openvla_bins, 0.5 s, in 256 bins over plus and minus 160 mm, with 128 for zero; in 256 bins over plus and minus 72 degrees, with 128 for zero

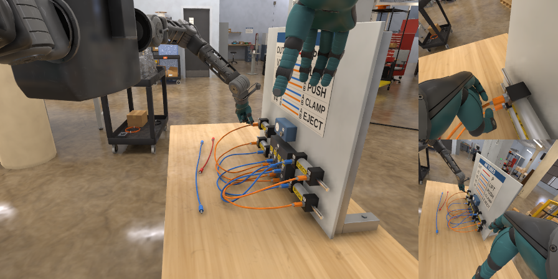R 123 -83 362, -15 87 47, 60 -31 74, 96, tips 15 -12 123, 21 106 124, 4 106 125, -13 107 122. L 204 -72 1258, 38 92 10, 16 4 -99, 9, tips 17 -30 107, 18 -64 108, 6 -43 74, -10 -40 66. Base. Camera 575, 0 -92 -38

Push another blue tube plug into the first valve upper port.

128 128 128 128 128 128 255 128 128 128 128 128 128 128 128 128 128 128 128 92 150 79 134 151 138 24 128 128 128 128 128 128 128 128 128 128 128 128 128 128 128
